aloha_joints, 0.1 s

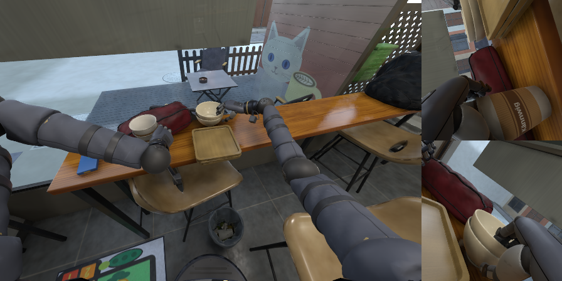R joints 59 8 -19 45 83 -66 -67, 730 -52 1062, 21 50 -84, 34 77 54, 19, tips 15 28 125, 21 61 126, 4 63 126, -13 66 121, -27 69 109. L joints 109 37 -126 131 26 -93 54, 518 223 1094, 42 74 -53, -87 50 1, 96, tips 15 13 123, 21 -105 124, 4 -106 125, -13 -106 122, -28 -104 102. Torso joints 781. Base. Head 0 45. Camera 132 1 1495, 71 0 -71, 0 -100 0
[1.900, 0.649, -2.200, 2.294, 0.462, -1.632, 0.936, 1.00, 0.015, 0.013, 0.123, 0.021, -0.105, 0.124, 0.004, -0.106, 0.125, -0.013, -0.106, 0.122, -0.028, -0.104, 0.102, 1.029, 0.145, -0.326, 0.781, 1.440, -1.156, -1.170, 0.20, 0.015, 0.028, 0.125, 0.021, 0.061, 0.126, 0.004, 0.063, 0.126, -0.013, 0.066, 0.121, -0.027, 0.069, 0.109, 0.781, 0.000, 0.000, 0.000, 0.001, 0.785]

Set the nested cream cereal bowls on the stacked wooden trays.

[1.900, 0.648, -2.200, 2.293, 0.463, -1.632, 0.936, 1.00, 0.015, 0.012, 0.123, 0.021, -0.106, 0.124, 0.004, -0.106, 0.125, -0.012, -0.107, 0.122, -0.028, -0.103, 0.103, 1.029, 0.146, -0.325, 0.780, 1.440, -1.156, -1.170, 0.09, 0.015, 0.034, 0.124, 0.021, 0.056, 0.126, 0.004, 0.057, 0.125, -0.013, 0.061, 0.121, -0.028, 0.071, 0.109, 0.781, 0.000, 0.000, 0.000, 0.001, 0.784]
